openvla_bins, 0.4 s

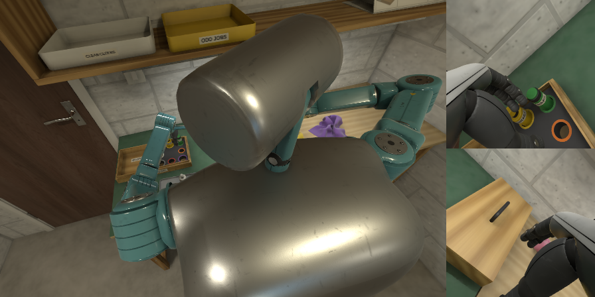R 235 -77 862, 6 66 75, -27 -71 65, 96, tips 15 -12 123, 21 106 124, 4 106 125. L -235 -44 991, 4 67 74, 34 69 -65, 47, tips 15 -16 124, 21 -78 125, 4 -78 125. Base. Camera 1609, -6 -66 -75

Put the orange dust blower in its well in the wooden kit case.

128 128 128 128 128 128 255 128 128 128 128 128 128 128 128 128 127 179 87 128 131 130 126 128 128 128 128 128 128 128 128 128 128 128 128
